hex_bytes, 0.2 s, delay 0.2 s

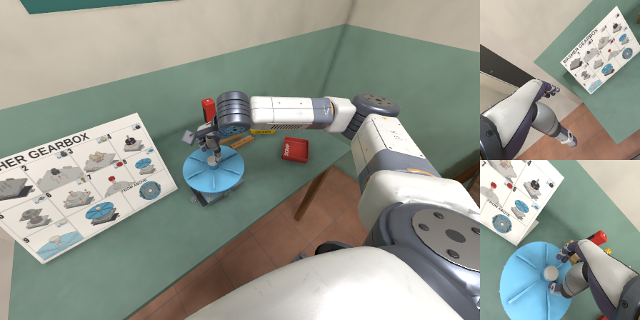R -91 413 400, 0 100 0, -62 0 78, 52, tips 14 13 125, 23 80 125, 6 81 125, -10 40 66, -22 39 60. L -541 208 -50, 0 100 0, 47 0 -88, 96, tips 15 12 123, 21 -106 124, 4 -106 125, -13 -107 122, -28 -104 102. Base. Head -28 48. Camera 595, 0 74 67, 100 0 0

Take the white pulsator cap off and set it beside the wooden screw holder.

7FE80187E80080080094E8018128088007EA8008007EA800800800800800800800800800800800800800000800800800800800800800800800800800800800800800800800800800800
